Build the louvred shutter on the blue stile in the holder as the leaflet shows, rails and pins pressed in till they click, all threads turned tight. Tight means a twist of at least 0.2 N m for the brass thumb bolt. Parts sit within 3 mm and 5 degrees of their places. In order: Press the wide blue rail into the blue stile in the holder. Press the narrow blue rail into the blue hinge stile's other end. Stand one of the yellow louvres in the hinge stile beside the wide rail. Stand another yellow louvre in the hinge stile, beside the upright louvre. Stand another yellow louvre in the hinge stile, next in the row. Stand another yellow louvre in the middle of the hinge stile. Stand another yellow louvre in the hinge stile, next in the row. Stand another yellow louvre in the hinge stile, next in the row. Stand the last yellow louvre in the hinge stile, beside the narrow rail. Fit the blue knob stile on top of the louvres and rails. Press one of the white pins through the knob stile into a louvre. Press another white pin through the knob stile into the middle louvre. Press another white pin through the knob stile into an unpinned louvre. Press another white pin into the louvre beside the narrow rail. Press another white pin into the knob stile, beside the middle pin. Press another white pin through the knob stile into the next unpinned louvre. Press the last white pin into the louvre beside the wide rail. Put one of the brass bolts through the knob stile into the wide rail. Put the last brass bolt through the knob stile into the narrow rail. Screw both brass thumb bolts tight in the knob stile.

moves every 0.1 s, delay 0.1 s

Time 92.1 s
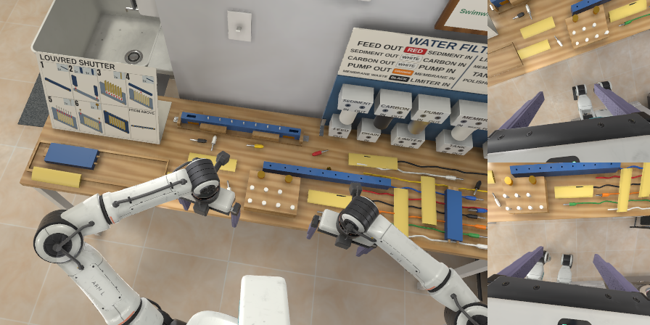C565 R565773315500600500594500467128e619716263 L481761332500600500594500467128e413693299

hold
B501500503
B505500512
B511500525
B516501537
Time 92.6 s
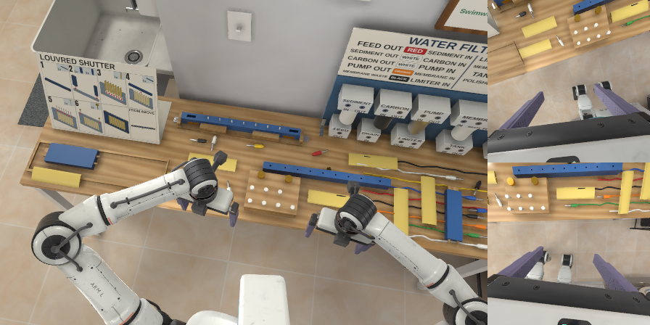C565 R563773319500600500595500470128e618716270 L478761332500600500595500470128e411693297

L499501501 B520501547
R499500501 B524501556
L499500500 B527501564
B530502571
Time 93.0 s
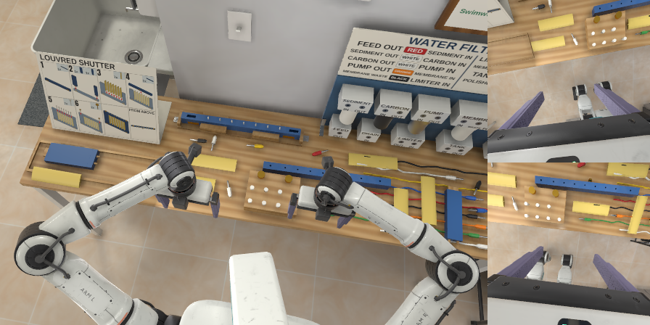C565 R549773338500600500599500486128e611716298 L463761337500600500599500486128e403693291

R499500500 B532502575
B533502576
B532502576
R500500500 B531503574
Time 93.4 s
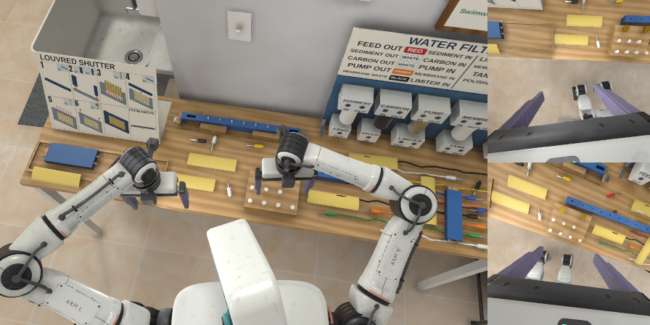C565 R521773361500600500599500512128e595716334 L439761338500600500599500512128e393693280

B529503570
B527502564
B524501557
B520500547
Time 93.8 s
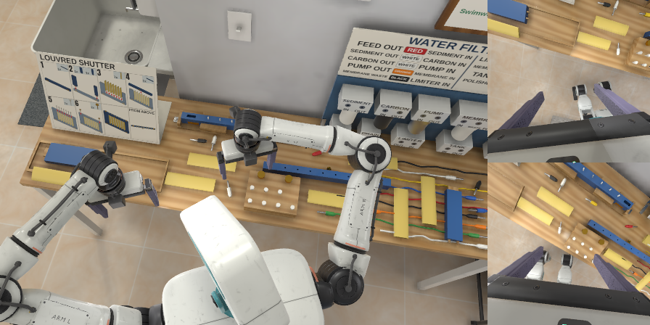C565 R500773372500600500596500529128e574716361 L423761335500600500596500529128e387693268

B515500536
B510500525
R501500499 B505501513
R502500500 L501500500 B504500499
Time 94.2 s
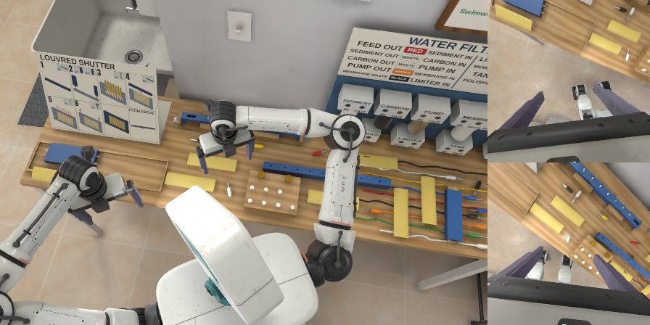C565 R489773376500600500593500537128e564716371 L415762333500600500593500537128e386693263

B510500483
R501500501 B520499467
R500501502 L501501503 B529499452
B536498441
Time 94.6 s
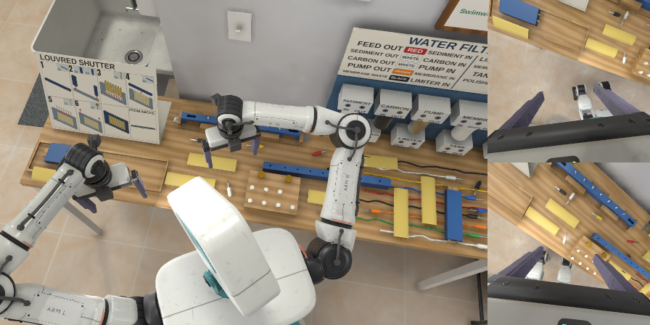C565 R497773383500600500596500528128e571716372 L419762347500600500596500528128e384693281

L501500502 B541498434
R501500500 B543497431
B542497432
R501500500 B538498437
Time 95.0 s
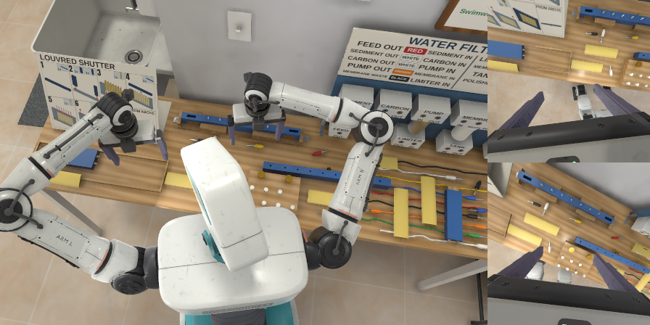C565 R517773400500600500600500508128e587716374 L433762381500600500600500508128e385693324

B533499446
B525499459
L499499499 B516499474
R499499499 L499499498 B506499489
